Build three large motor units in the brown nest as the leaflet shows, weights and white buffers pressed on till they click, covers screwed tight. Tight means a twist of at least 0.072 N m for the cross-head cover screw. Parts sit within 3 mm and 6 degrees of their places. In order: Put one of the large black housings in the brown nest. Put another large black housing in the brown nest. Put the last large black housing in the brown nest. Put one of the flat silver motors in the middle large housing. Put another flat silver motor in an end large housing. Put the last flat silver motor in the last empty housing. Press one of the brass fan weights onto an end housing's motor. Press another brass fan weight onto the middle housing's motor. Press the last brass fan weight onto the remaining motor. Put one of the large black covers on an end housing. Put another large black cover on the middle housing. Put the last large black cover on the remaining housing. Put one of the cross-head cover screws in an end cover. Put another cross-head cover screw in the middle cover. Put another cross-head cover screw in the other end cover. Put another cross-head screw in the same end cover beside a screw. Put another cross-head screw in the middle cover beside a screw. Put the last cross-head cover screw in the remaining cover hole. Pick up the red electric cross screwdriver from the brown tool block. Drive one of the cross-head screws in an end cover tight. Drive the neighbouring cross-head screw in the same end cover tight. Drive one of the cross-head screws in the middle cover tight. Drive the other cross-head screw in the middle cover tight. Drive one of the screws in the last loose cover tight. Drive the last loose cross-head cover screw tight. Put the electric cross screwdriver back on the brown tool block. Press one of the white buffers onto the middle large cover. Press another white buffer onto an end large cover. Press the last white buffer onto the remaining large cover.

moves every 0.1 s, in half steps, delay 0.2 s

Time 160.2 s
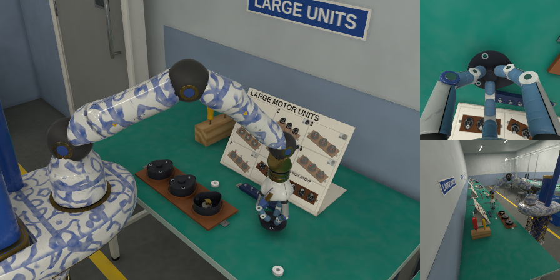C531 R551708481501600500454500589018t500484647i515508647m485509646e490593466

R412480538500578502500t500510495
R412478538500576502500
R412478540500576502500
R414480538500576502500
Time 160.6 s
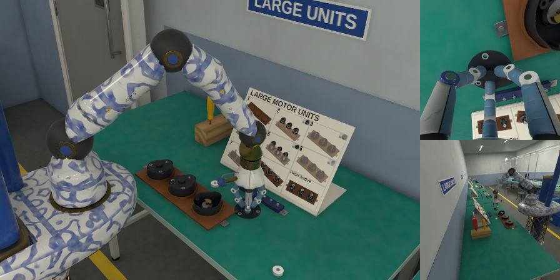C531 R529703491501600500517500598017t500484646i514509646m485509646e480579476

R414482538500576504500
R422488534500572504500
R437498529500566502500
R459510518500552502500
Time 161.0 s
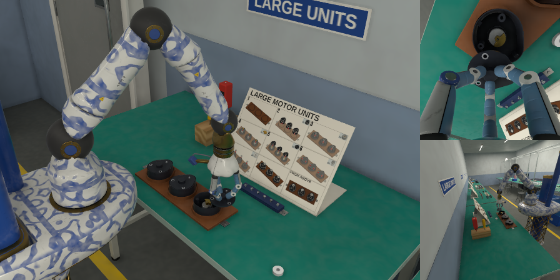C531 R511699499501600500568499574017t500484646i514509646m485509646e468569485

R480516509500534502500
R492510504500516502500
Rt500508496i488493494m511494495
Rt500507497i490494495m509495496
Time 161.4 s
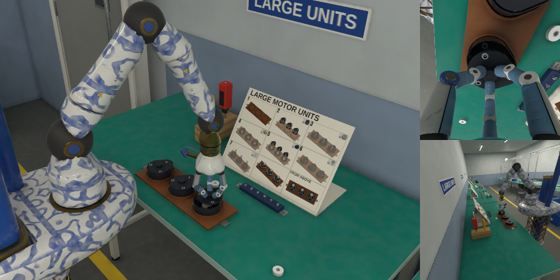C531 R503701503500600500588500547017t500484646i514509646m485509646e464567492

R502500498500500500500
hold
R500500500
R496504502
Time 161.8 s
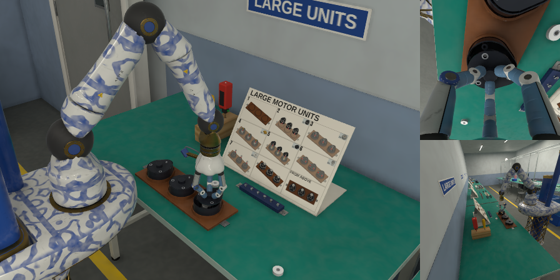C531 R503701502500600500589500546018t500484646i515509647m485509646e464567492

R488512505
R488512505500502500500
R492506502
hold
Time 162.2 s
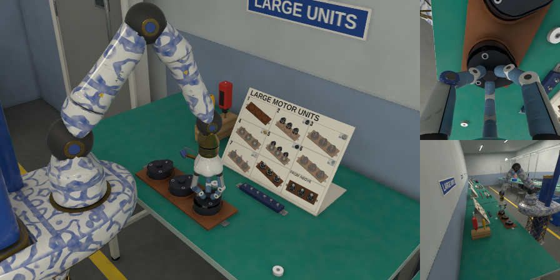C531 R501702503500600500589500546018t500484646i515509647m485509646e464568492

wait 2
R500502500
R502506500
R502510500
R500510500
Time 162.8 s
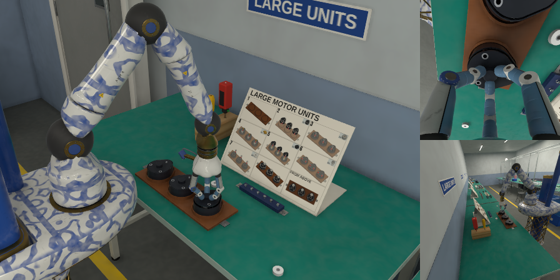C531 R501703503500600500589500545018t500484646i515509647m485509646e464568493

R500510500
R500512500
R500510500t500508496i490493495m510495495
R500500500t500509495i489493494m512495494
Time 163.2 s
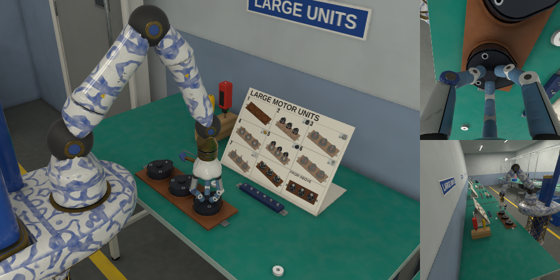C531 R501705503500600500589500545018t500484646i515508647m485509646e466570493

Rt500509496
R500500500
Rm511495495
hold
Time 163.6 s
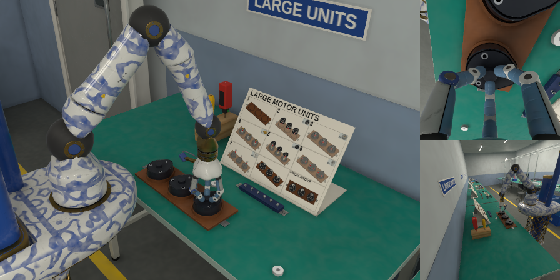C531 R501705503500600500589500545017t500484646i515508646m485509646e466570493

hold
Rt500505498i493496497m506497497
Rt500501500i499500500m501500500
Rt500499500i501500500m499500500
Rt500498500i501501500m499501500
Rt500498500i502501500m498501500
Rt500497500i502501500
Rt500497500i504502500m497502500
Rm498501500
Ri504502500
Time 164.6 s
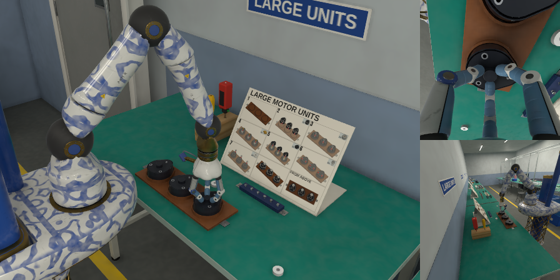C531 R501705503500600500589500545023t500480647i517509647m483510646e466570493

hold
R500492500i501501500
R500476500i499500500
R500462500t500499500i499500500
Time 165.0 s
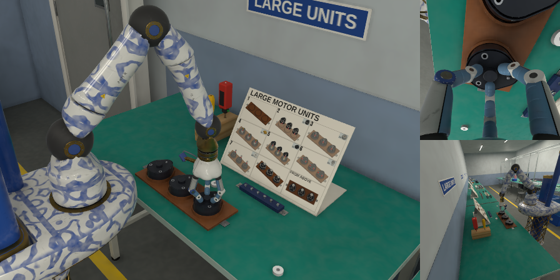C531 R501705503500600500589500545029t500478647i521512647m481511646e466570493

R498458500
R500466500t500499500m499501500
Rt500499500
R500496500
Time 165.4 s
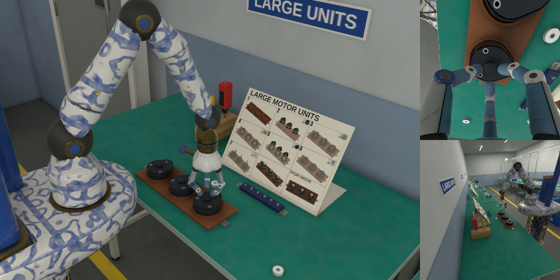C531 R501698503500600500589500545029t500478647i520512647m481511646e461566492

hold
hold
hold
hold
hold
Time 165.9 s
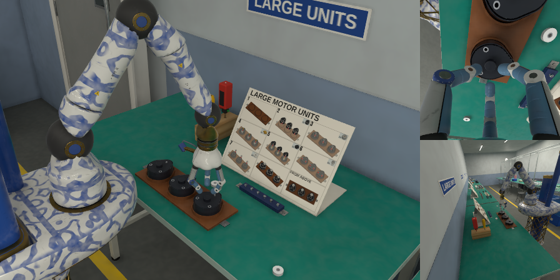C531 R501696503500600500589500545030t500477647i520512647m480512646e460565491

hold
Rt500498501i502501501m498501501
Rt500485504i513508504m487507504
Rt500466505i531518505m469518505
Rt500455501i543525500m457524500
Rt500460497i538522496m462522496
Rt500474495
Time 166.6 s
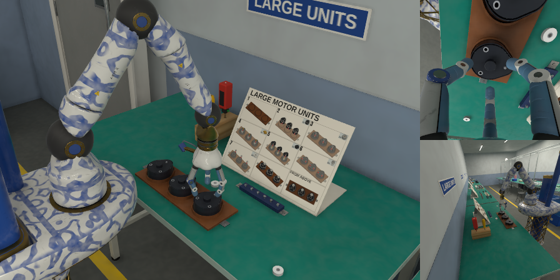C531 R501696503500600500589500545078t500453652i540523652m460523652e460565491

Rt500486496
hold
hold
Rt500501500
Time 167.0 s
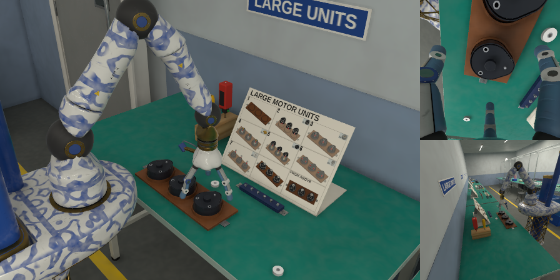C531 R501696503500600500589500545142t500418647i571541647m430541647e460565491

R506500504500496500500t500510500i495497499m505497499
R517500513500490500500t500513500i490494499m509494499
R525502521500488500500t500511499i491495499m509495499
R529502525500486500500t500508500i491495500m510494500
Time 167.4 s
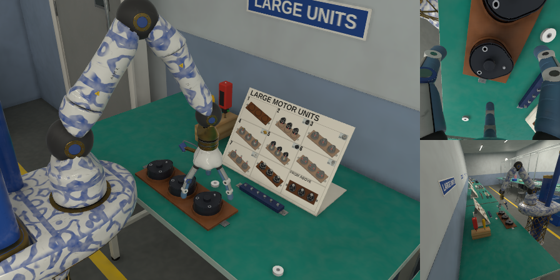C531 R501696504500600500589500546142t500420647i570540647m431540647e460565491

R531500528500484498500t500506500i490494500m511494500
R531498526500484500500t500505500i490494500m511494500
R531498526500484500500t500505500i490494500m510494500
R531500526500484500500t500506500i490494500m511494500
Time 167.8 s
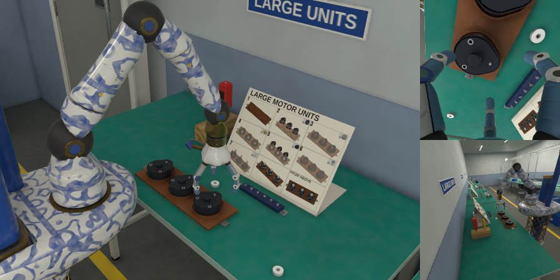C531 R508697509500600500582500557111t500435647i555532647m446531647e463568494

R531500528500484498500t500507500i490494500m511494500
R531500526500484498500t500508500i490494499m511494498
R531500526502482500500t500509500i490494494m510494493
R531502528502482500500t500509500i490494491m510494489
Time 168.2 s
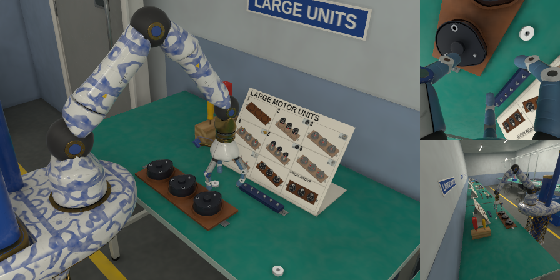C531 R515696515500600500575500566087t500442647i543525647m459524646e466571496

R531504528500484500500t500509500i489494488m510494489
R531504528500484498500t500511495i490494491m510494493
R529506525500482498500t500512491i490495495m509495497
R529508523500482500500t500511488i491495498m508495498
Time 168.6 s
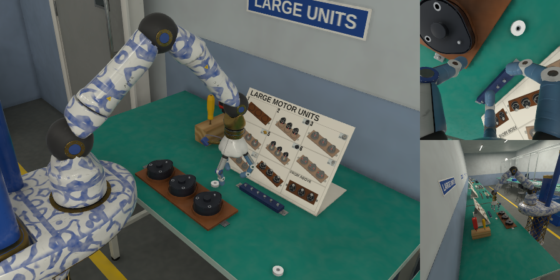C531 R522697521499600500566501575058t500454647i529516636m472516635e470575497

R529510523500480500500t500512490i490494499m505497499
R529512523502480498500t500509495i496497500m505497500
R525516523502480498500t500507498i496498500m504498500
R523520521500480500500t500505500m504498500
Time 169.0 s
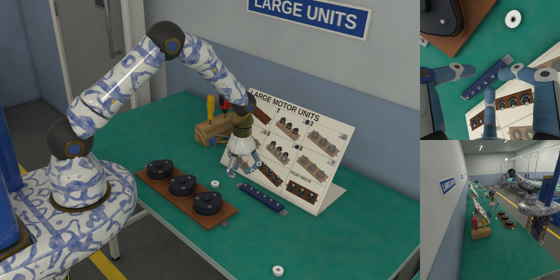C531 R529699526500600499554501584032t500470633i518510632m481511633e475580499

R521526517500480500500t500505500i498499500
R517530515502480498500t500507500
R512532511502480498500
R506532504500482500500t500502500
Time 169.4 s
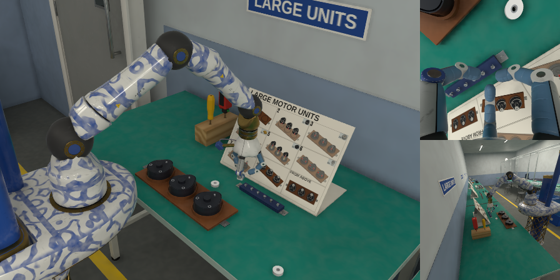C531 R533703530499600499543501590024t500476633i516509633m485509633e479587501

R504524502500488500500t500501498i496498498m503498498
Rt500502500i499500500m500499500
R500502500t500502499i498499499m502499499
Rt500504498i496497497m505497497
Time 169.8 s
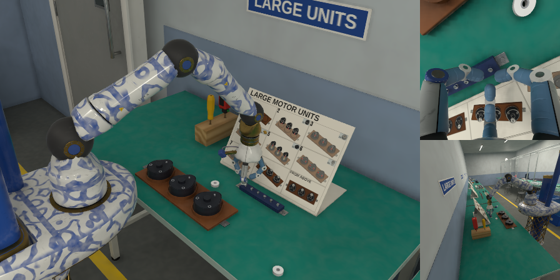C531 R535710531500600500530500595017t500481632i514508632m486508632e482592502

Rt500501501i502501501m499501501
R498506500t500500501
R498520500i503502502
R498530500
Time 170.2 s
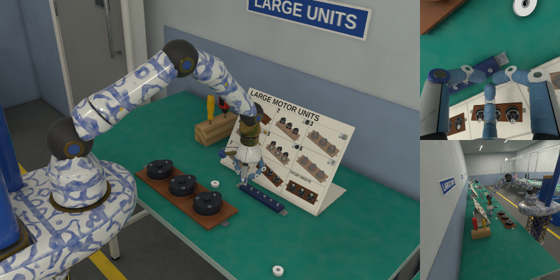C531 R535710531500600500531500595013t500484632i513507631m488507631e482593502

R498530500
R500522500
R500510500
hold
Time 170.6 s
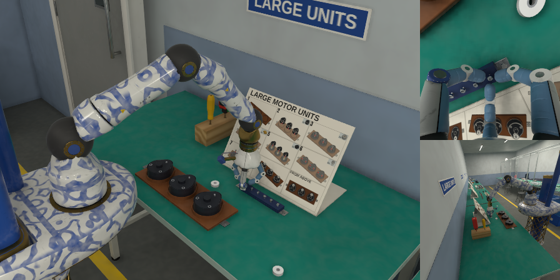C531 R534716531500600500531500595017t500483632i514508632m486508633e484596502

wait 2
R500500500
R500502500
hold
R500502500
